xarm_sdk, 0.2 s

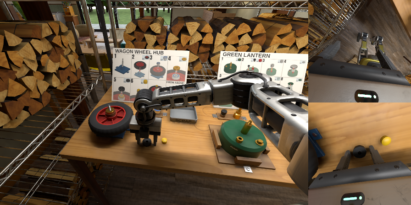R 443 -146 14, 0 0 -100, -52 -86 0, 56. L 257 225 311, 0 0 -100, 0 -100 0, 110. Base. Head -24 37. Camera 119 -35 474, 73 -32 -60, -40 -91 0
right.set_servo_cartesian([443.5, -146.1, 13.8, 179.9, -0.1, -31.0])
right.set_gripper_position(434)
left.set_servo_cartesian([257.3, 224.5, 310.7, 180.0, 0.0, 0.0])
left.set_gripper_position(850)
base.move(0.0, 0.0, 0.0)
head.move(-23.9, 37.1)

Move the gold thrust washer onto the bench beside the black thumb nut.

right.set_servo_cartesian([443.5, -146.1, 29.8, 180.0, -0.1, -31.0])
base.move(0.1, 0.0, 0.0)
